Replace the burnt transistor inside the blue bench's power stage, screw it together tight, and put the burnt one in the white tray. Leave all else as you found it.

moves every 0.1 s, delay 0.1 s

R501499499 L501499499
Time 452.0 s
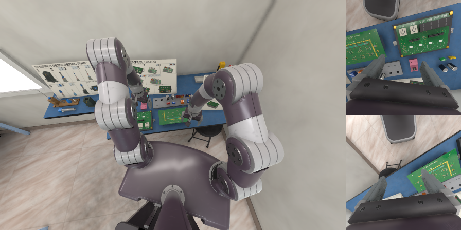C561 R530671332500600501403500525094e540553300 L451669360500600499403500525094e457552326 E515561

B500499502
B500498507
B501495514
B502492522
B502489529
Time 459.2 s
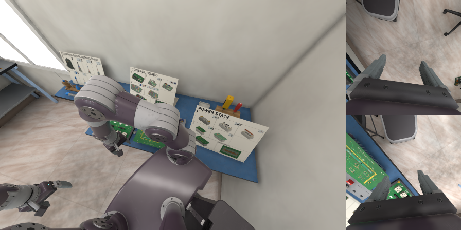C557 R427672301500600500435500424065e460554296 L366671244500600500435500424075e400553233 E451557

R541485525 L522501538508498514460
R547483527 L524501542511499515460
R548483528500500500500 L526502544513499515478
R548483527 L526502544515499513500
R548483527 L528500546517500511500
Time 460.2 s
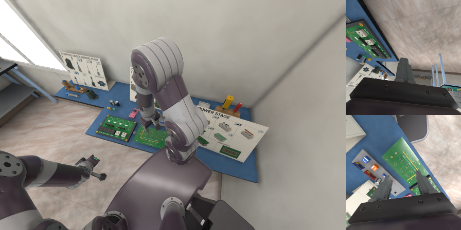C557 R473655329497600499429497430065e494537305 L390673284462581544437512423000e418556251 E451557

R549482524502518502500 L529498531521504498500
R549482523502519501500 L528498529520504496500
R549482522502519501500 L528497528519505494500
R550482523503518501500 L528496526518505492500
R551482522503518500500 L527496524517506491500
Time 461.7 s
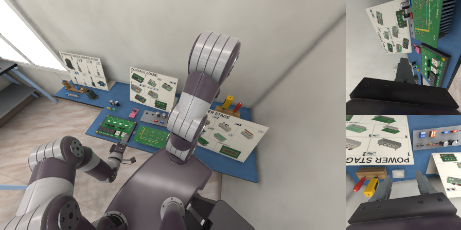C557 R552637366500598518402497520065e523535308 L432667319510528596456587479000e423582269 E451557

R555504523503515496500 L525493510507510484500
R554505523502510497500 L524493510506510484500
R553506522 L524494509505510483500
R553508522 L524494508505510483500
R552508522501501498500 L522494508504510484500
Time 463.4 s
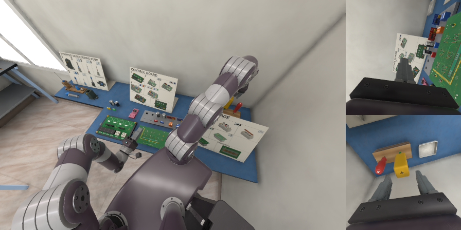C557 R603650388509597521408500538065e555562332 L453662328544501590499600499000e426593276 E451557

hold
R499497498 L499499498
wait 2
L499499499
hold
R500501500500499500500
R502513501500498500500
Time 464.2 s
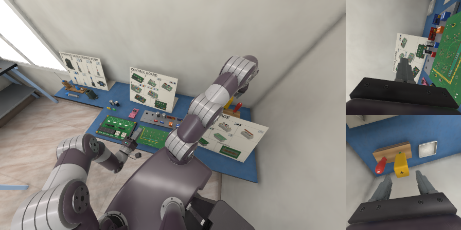C557 R603649388509597521408500538065e555562331 L452662328544501590499600499000e426593276 E451557

R505527503500496500500
R504536502
R502538500
R500535499
R499530499
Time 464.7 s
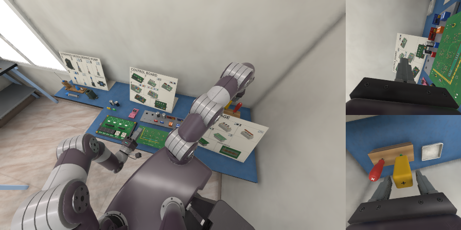C557 R604663389507598521406500534065e559570335 L452662328544501590499600499000e426593276 E451557

R499517499
R499506498
hold
R499498499500500500460
R499499499500500500460
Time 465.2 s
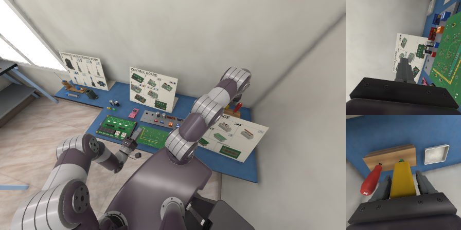C557 R604672389508597521406500534065e560575336 L452662328544501590499600499000e426593276 E451557

R500499499500500500460
R500499499500500500490
R500499499500500500490
R499499499500500500490
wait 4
R500483499 L517500502500505500500
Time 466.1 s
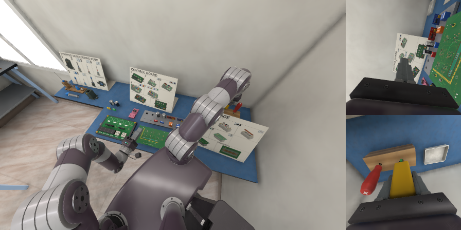C557 R604672389508597521406500534046e560575337 L452662328544501590499600499000e426593276 E451557

R500466499 L535500505500509499500
R500453499 L547499508501512499500
R499451499 L551499509501512500500
R498453499500501500500 L549499514500511500500
R494459498500502500500 L544500520499509500500
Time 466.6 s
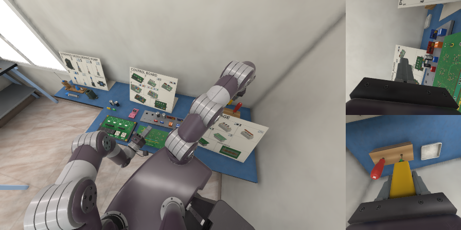C557 R604656389508598521406500535046e557566333 L470662331556500583500600500000e437594280 E451557

R483471497500506500500 L532499524500504500500
R470480495500510500500 L519499524500497500500
R458487493500514500500 L508499522500490500500
R450490492500516500500 L502499519500486500500
R447492491500517500500 L495499517500486500500
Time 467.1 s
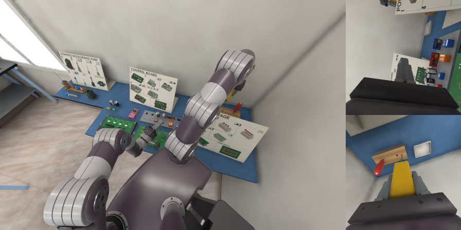C557 R593643387511597520412500547046e547554329 L484663343558500582500600500000e450595283 E451557

R446494491500517501500 L491499514500489500500
R445494491499518501500 L492499508500494500500
R446495491499518500500
R446495491500518500500 L498499499500499500500
R446496491500518501500
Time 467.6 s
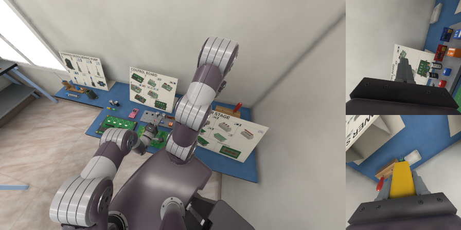C557 R566641383517597515431501572046e530544324 L482663349545500589500600500000e454595283 E451557

R446497491500518501500
R446498491500518501500
R446499491500517500500
R446499492500518500500
R446500492500518501500
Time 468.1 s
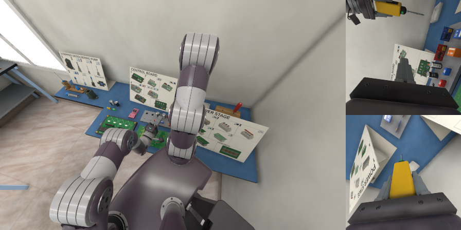C557 R538641379521597510457500590046e516540320 L482663349544500590500600500000e455595283 E451557

R446501492500518501500
R446503492500518501500
R445504492500518501500
R445505492500518501500
R446505490500518500500
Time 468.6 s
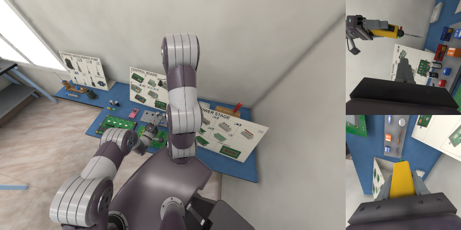C557 R510643375523597503489500599046e505541321 L482663349544500590500600500000e455595283 E451557

R447505488500518500500
R447505484500518501500
R449505479500518501500
R452505475500517501500
R457505470500517501500
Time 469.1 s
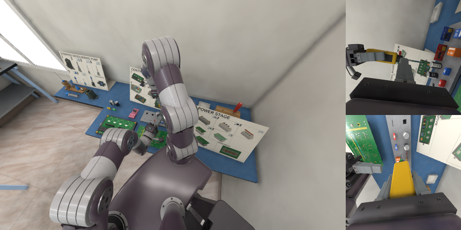C557 R483646368522597496521500598046e493544323 L482663349544500590500600500000e455595283 E451557

R465504467500516501500
R478503469500512500500
R491502474499508500500
R497500485
hold
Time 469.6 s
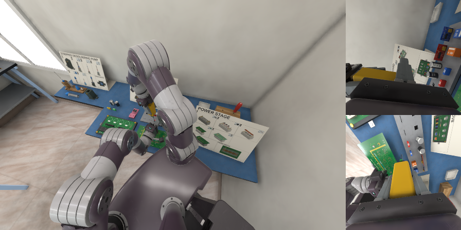C557 R468649353520597491543500590046e486545319 L482663350544500590500600500000e455595283 E451557

hold
R500498499
hold
hold
hold
hold
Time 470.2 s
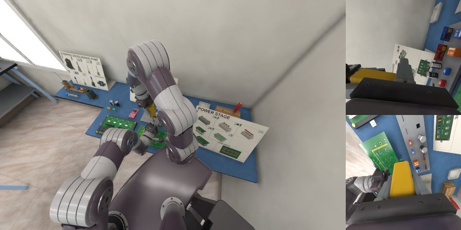C557 R468649352520597490544500590046e486545319 L482663350544500590500600500000e455595283 E451557

hold
R500498498 L501499499
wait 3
L495499501
L490499503
L488499504
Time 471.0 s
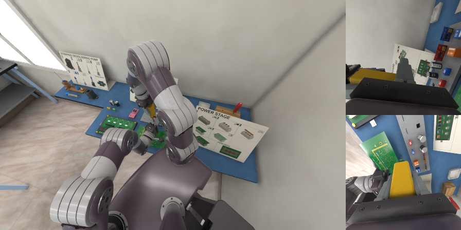C557 R468649352520597490544500590046e486544319 L482663350544500590500600500000e455595283 E451557

L490499504
L494499502
hold
hold
hold
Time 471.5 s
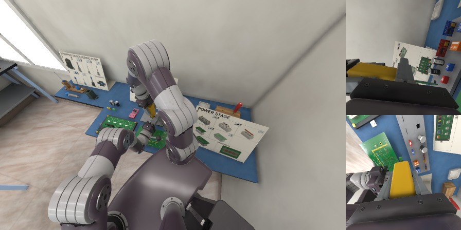C557 R468649352520597490544500590046e486544319 L478663352544500590500600500000e451596284 E451557

hold
R492497492501494500500 L510499492
R484496486501488500500 L520498486500501500500
R479494481500484500500 L519498481500503500500
R477493480500483501500 L508498479500505500500
